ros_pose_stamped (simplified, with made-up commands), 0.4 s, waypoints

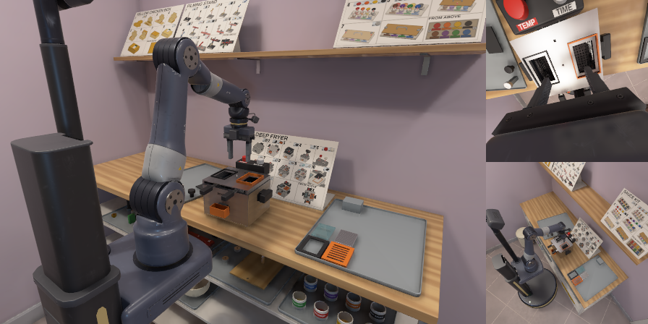R 479 38 238, 0 0 -100, 7 -100 1, 68. Base. Camera -376 -580 563, 78 55 -31, 57 -82 0
pose: {position: {x: 0.4795, y: 0.0380, z: 0.2383}, orientation: {x: 0.999, y: 0.034, z: 0.001, w: 0.002}}
gripper: {position: 0.0676}
base: {forward: 0.0000, left: 0.0000, turn_left: 0.000}

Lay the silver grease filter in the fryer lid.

pose: {position: {x: 0.4920, y: -0.0976, z: 0.1993}, orientation: {x: 1.000, y: 0.029, z: -0.001, w: 0.005}}
base: {forward: 0.0000, left: 0.0002, turn_left: 0.000}
